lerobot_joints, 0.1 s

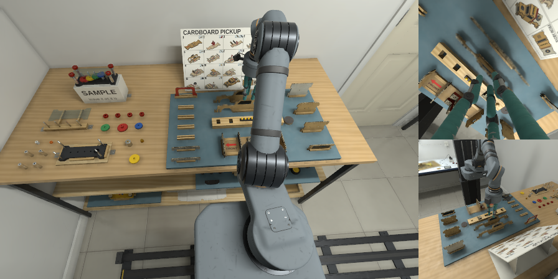R joints -8 18 46 74 -20 71 60, 659 -56 127, 0 0 -100, 100 0 0, 28. Torso joints 774. Base. Camera 10 165 775, 54 -3 -84, -6 -100 0
{"j1.pos": -8.4, "j2.pos": 18.4, "j3.pos": 45.8, "j4.pos": 73.9, "j5.pos": -19.6, "j6.pos": 70.8, "j7.pos": 60.4, "grip.pos": 22, "t1.pos": 774.4, "forward.pos": 0.0, "left.pos": 0.0, "turn_left.pos": 0.0}

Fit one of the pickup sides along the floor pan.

{"j1.pos": -8.5, "j2.pos": 18.6, "j3.pos": 46.7, "j4.pos": 74.2, "j5.pos": -19.1, "j6.pos": 69.4, "j7.pos": 60.7, "grip.pos": 22, "t1.pos": 774.3, "forward.pos": 0.0, "left.pos": 0.0, "turn_left.pos": 0.0}
